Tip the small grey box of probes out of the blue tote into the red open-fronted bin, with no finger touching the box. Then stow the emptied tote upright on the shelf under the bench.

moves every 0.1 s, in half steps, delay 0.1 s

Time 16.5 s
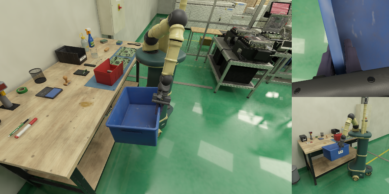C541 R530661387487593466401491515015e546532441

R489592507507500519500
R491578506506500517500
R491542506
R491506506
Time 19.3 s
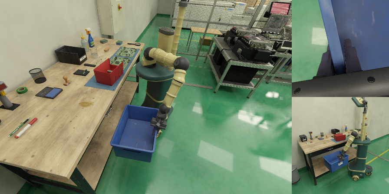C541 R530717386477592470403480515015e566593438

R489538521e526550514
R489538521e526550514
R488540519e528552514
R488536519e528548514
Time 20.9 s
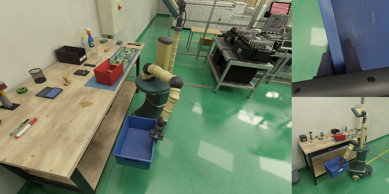C541 R530753386476592470403480515015e565629438

R488532519e533548516
R488532519e533548516
R489534521e533550516
R488536519e533552516
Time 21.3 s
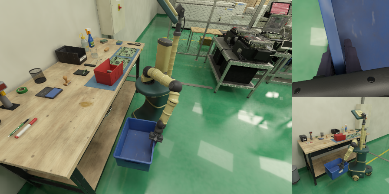C541 R530762386476592470403480516015e565640438

R488536519e531552517
R488540519e531554517
R488544519e533558516
R490542519e533556516
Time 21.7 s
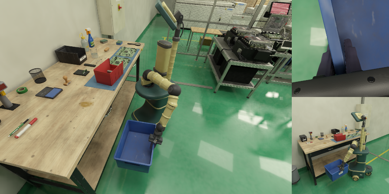C541 R530770386476592470403480516015e565647438

R488534519e533550516
R489528521e533544516
R488524519e531538517
R490518519e533534518
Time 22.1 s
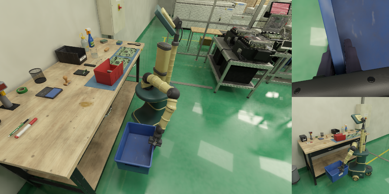C541 R530778386476592470403480515015e565655438

R490510517e538528519
Re540522519
Re544522520
Re546524519
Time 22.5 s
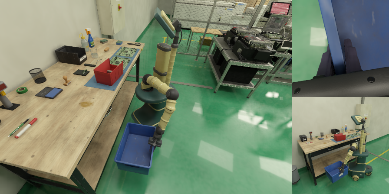C541 R530780386476592470403480516015e563657438

R490502519e546524519
Re544522520
hold
hold
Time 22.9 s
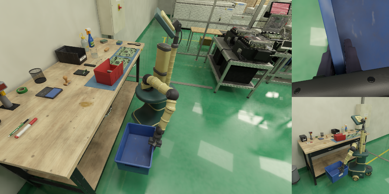C541 R530780386476592470403480515015e563657438

Re389466462
hold
Re393470469
R492492525e418484479
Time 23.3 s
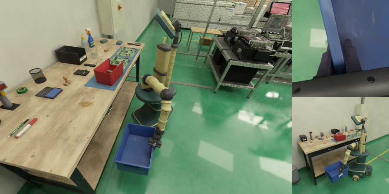C541 R529781386475592470403479515015e551654433

Re435492486
R495494503e437500487
R493492504502500510500e437502489
Re440508490
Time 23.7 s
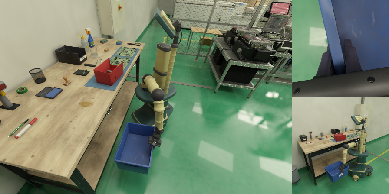C541 R529781388476592470403479515015e534652429

Re440508492
Re441512494
R497492503e426522494
Re403532493
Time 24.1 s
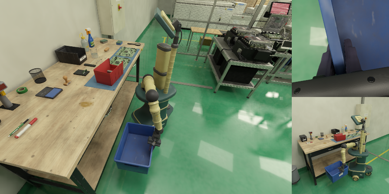C541 R530781388475592470403479514015e517656427

R492494502e425530498
Re426536500
Re437536503
R499492502e431546505
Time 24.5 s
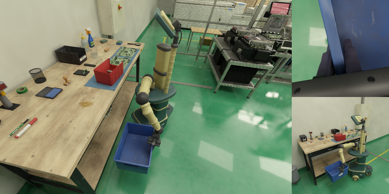C541 R529781388477593470403480514015e506660427

R497492503503502512500e425552506
Re472518503
Re504494499
Re512490497
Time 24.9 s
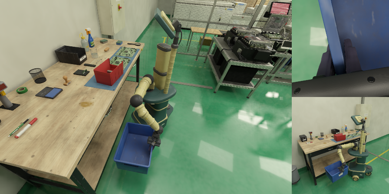C541 R529781388478593470403481515015e494668428

Re514490497
Re514490497
Re512490497
Re514490499
Re532476496
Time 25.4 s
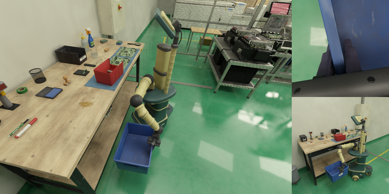C541 R529781388477593470403481515015e494668428

Re554458493
R500492502e566454494
Re587444495
Re586450497
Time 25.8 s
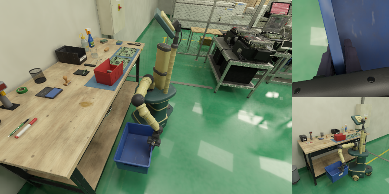C541 R529782388478593470403481515015e500664427

R497492503e591456500
R500492502503498512500e608450502
R502486500e594462505
Re584474506
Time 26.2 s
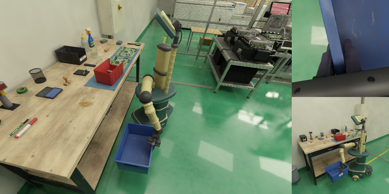C541 R529782388478593470403482514015e517655427

Re564482507
Re549486506
Re545488505
Re545488505
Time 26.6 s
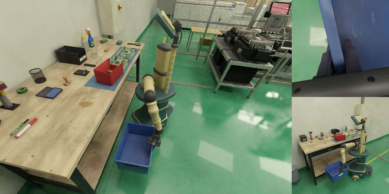C541 R529781388476592470403480515015e519655427

Re528492503
Re517496502
Re515496502
Re515496502
